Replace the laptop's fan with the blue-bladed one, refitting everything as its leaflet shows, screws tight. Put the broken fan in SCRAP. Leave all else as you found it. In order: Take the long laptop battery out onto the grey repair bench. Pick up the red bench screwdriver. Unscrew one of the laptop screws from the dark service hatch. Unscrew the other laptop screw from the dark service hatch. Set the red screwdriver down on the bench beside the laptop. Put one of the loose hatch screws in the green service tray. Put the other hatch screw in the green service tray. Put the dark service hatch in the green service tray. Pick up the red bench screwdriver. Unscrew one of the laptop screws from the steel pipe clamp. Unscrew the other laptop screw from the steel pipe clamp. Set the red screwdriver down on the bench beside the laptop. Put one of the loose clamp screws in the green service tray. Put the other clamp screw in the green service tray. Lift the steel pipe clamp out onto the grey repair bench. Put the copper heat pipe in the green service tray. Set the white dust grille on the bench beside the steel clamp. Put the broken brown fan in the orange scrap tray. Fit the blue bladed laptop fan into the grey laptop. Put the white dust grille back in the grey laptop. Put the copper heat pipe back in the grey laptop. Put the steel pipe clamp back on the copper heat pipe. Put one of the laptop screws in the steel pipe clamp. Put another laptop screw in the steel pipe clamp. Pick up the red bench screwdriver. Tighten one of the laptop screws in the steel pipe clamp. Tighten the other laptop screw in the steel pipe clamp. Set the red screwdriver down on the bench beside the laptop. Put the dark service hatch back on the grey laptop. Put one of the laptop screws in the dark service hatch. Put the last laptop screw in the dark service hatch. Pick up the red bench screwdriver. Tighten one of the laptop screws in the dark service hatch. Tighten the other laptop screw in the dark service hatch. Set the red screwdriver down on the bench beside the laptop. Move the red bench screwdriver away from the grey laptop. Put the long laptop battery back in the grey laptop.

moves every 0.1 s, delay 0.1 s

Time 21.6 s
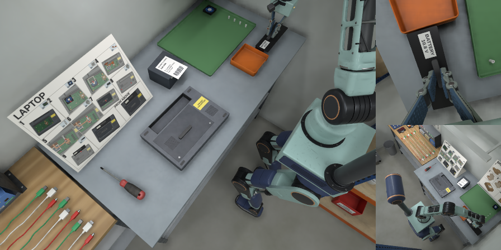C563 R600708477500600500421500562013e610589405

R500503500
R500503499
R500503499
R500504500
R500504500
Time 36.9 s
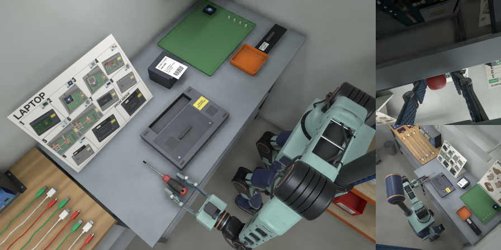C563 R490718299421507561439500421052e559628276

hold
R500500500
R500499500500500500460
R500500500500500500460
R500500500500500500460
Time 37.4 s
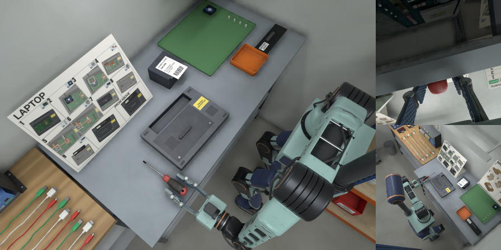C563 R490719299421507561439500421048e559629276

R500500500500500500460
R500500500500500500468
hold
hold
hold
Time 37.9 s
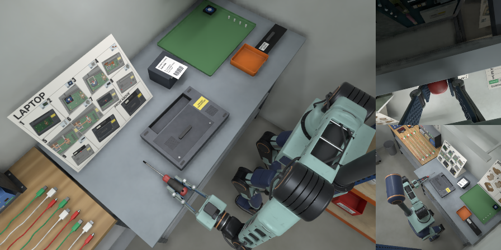C563 R490719299421507561439500421031e559630276

R500491501
R499481502499502500500
R499468505495507500500
R498459510490514500500
R496458519483524500500
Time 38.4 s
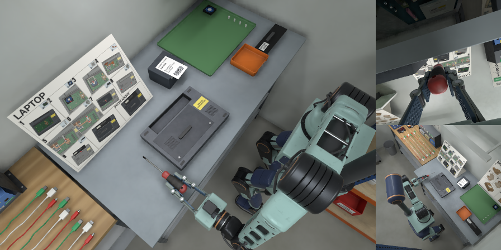C563 R490709300426511566433496425031e560622279

R495462526477533502500
R499465532472536504500
R505468536469533507500
R513468539468527508500
R520469539469521508500
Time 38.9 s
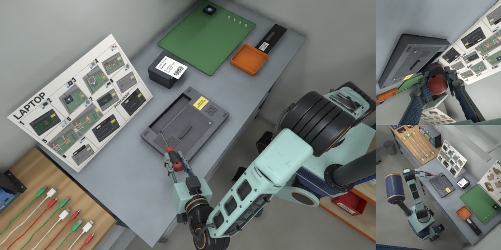C563 R490689316468547583407467483031e558599300

R525469538471516508500
R527471536472515508500
R527474535472520511500
R526477532472527513500
R523481528474534515500
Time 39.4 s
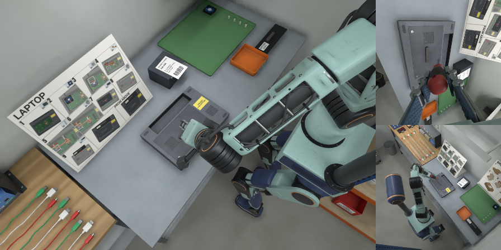C563 R504674336480582554419455538031e581571329

R518486523477539514500
R514492518481541513500
R512494515483542512500
R511495513485544511500
R510496512487544510500
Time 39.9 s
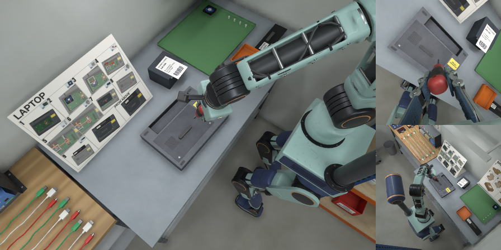C563 R513668347488594530483468593031e599565339

R508498510488545509500
R508499509489545508500
R507500509490546507500
R506500508491545506500
R506500507492547505500
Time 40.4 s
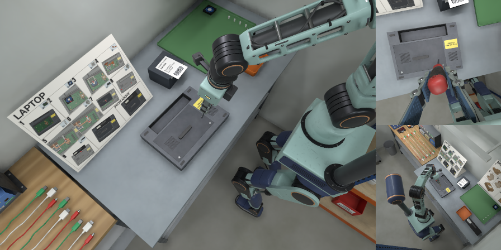C563 R517667352493598517565491576031e603564341

R506500507492546504500
R506500507493546503500
R506500507493547502500
R505500507494547502500
R505500506495547501500
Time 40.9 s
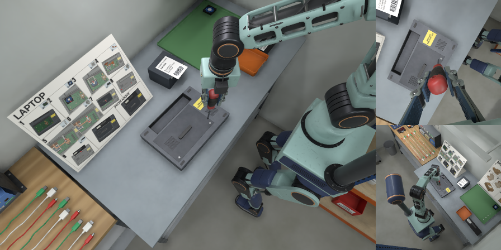C563 R520667356498600506600502498031e603564342

R505500506495547500500
R504501505496547500500
R502502503498546500500
R501504500500542500500
R500507499500529500500
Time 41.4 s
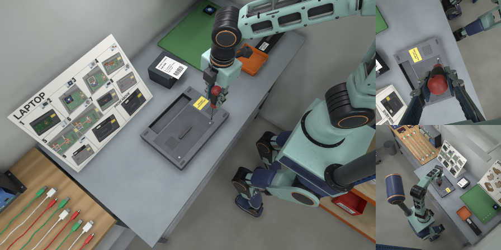C563 R522668359500600500563500422031e602564343

R500509500500518500500
R500506500500508500500
R500502500500503500500
hold
hold
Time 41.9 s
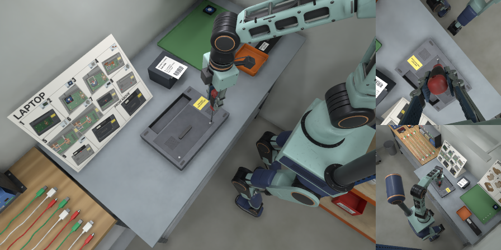C563 R522671358500600500542500409031e601564343

R500500500
R499502501
R498504501
R498505501
R500504500
R501505500
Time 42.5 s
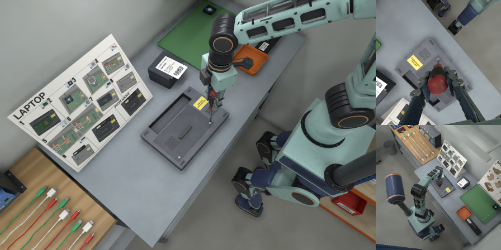C563 R521673359500600500542500409031e599564343

R500505500
R500505500
R500505500
R500505500
R500500500
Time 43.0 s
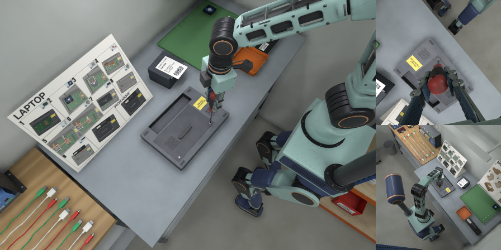C563 R521675359499600500542500409031e598565344

hold
hold
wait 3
R500501500
R500503500500496500500
R500503499500476500500
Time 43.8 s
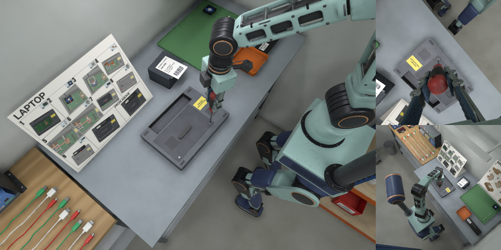C563 R521675359500600500542500409031e598565344

R500503499500455500500
R501502499500444500500
R501502499500442500500
R501502499500443499500
R501502500500442499500
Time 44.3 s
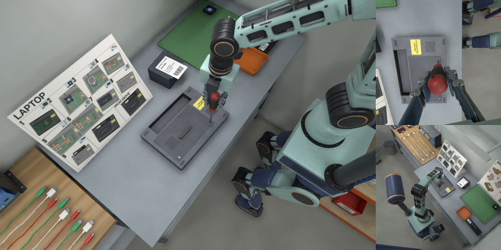C563 R522675358499600500594501465031e599565344

R502502500500442499500
R502502500500442500500
R502502501500442499500
R501502501500442499500
R501502501500442499500
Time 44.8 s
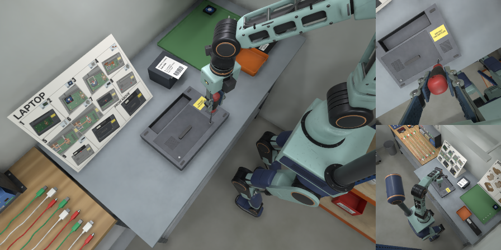C563 R522675358499600500575500566031e600564345

R502502501500442499500
R501502502500442499500
R501502502500443499500
R500502502500442499500
R500502502500441499500
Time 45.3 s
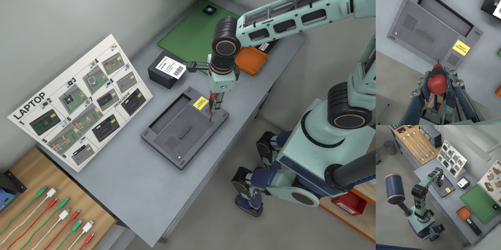C563 R523675359499600500477500597031e600564345

R500502501500443500500
R500502501500442500500
R499502501501441500500
R499502501501442499500
R499502501500443500500
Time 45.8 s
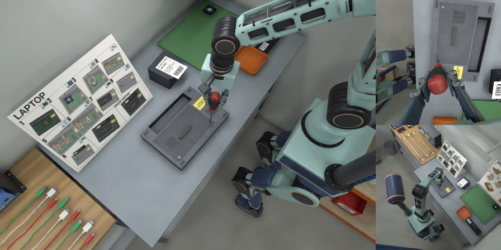C563 R522675359500600500403500524031e599565346

R499502501500447500500
R499502500500466500500
R500502500501488500500
hold
hold
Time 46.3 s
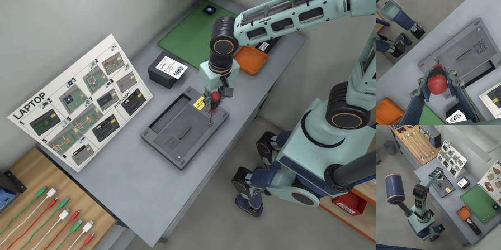C563 R522675359500600500412500453031e599565347

R499498500
R499495500500504499500
R500494500500524500500
R501497500500546500500
R502499500500555500500
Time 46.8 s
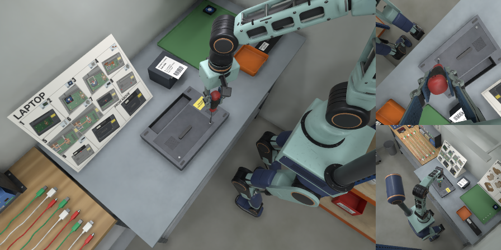C563 R522674359500600500406500467031e600565346

R501500499501557500500
R501500499501557500500
R501500499500558500500
R501500498500558500500
R501500498500558500500
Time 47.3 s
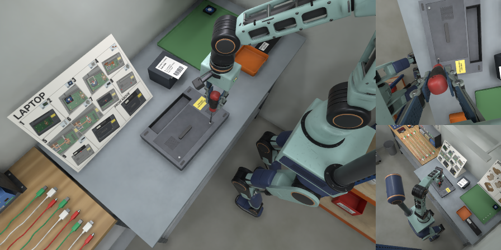C563 R523674359500600500425500566031e600564346

R500499499500557500500
R500499499500558500500
R499500499501557500500
R499500498501557500500
R499500498500557500500
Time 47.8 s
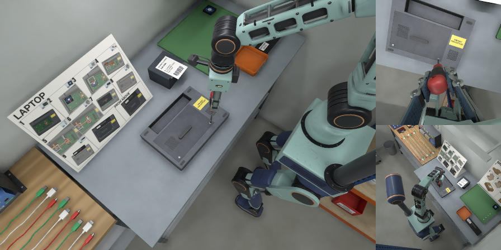C563 R523673358500600500524500597031e600564345

R499500499500557501500
R498500500500558501500
R498500500500557500500
R498500500500558500500
R499500500501558500500
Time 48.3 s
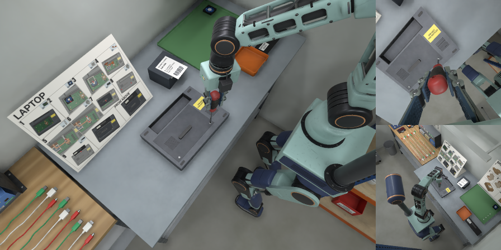C563 R522674358500600500597500525031e600564345

R499499501501557500500
R499499501500557500500
R499500501500558500500
R500500501500554500500
R500500501501534500500
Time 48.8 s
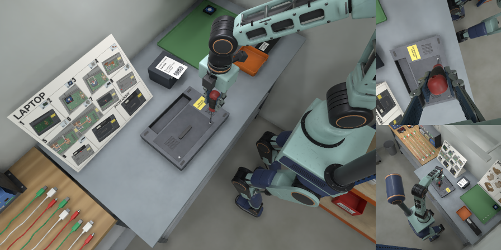C563 R521673358500600500568500426031e599565344

R500500500501512500500
R500500500500502500500
hold
hold
R500504500
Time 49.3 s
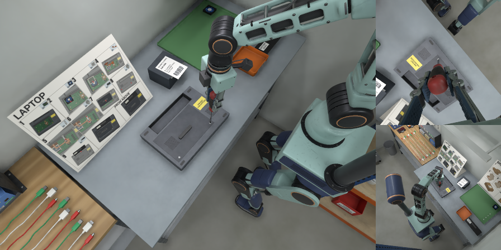C563 R521673358500600500542500409031e599565344

R500507501500496500500
R501506500500476500500
R501502499500455500500
R501502499500444500500
R501502500500442500500
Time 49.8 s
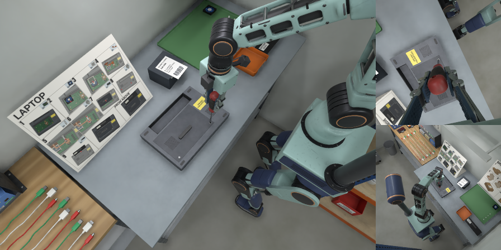C563 R521675358500600500570500429031e598565345

R501502500499442500500
R501502500500442500500
R501502500500442500500
R501502500500442500500
R501502501500441500500
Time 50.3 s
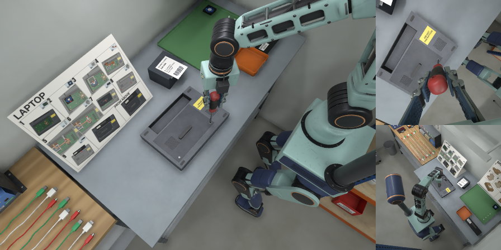C563 R522675358500600500596500528031e599565345

R501502501500442500500
R501502501500441500500
R500502501500441500500
R500502501500442500500
R500502501500442500500
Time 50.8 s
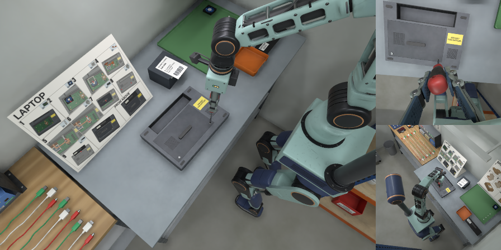C563 R522675359500600500520500598031e599565346

R500502501500441500500
R500502501500442500500
R499502501500441500500
R499502500500442500500
R499502500500443500500
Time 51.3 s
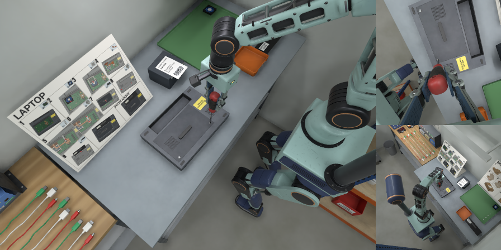C563 R522675359500600500422500563031e599565347

R499502500500442500500
R499502500500442500500
R499502500499445500500
R500502500499465500500
R500502500500487500500
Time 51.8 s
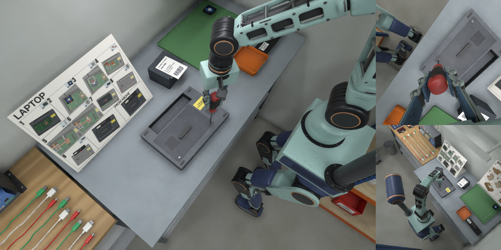C563 R522675359500600500407500464031e599565348

hold
hold
R500498500
R500495500500504500500
R501494500500524500500
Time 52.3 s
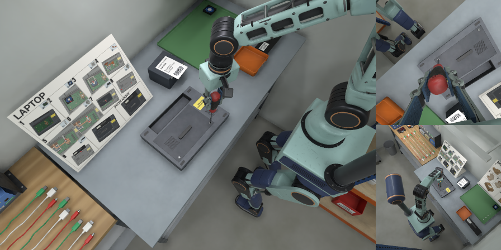C563 R522675359500600500411500453031e599565348

R501497501500545500500
R501499500500555500500
R501500499500557500500
R501500499501557500500
R500500499501558500500
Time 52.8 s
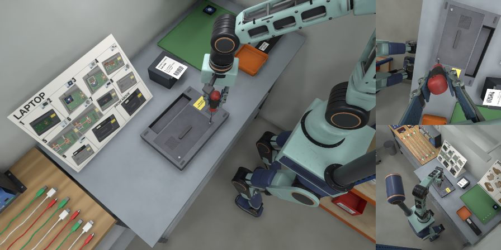C563 R522673359500600500404500529031e600564347

R500500499500558500500
R500500499500558500500
R501500499500557500500
R500500499500558500500
R500499499500558500500
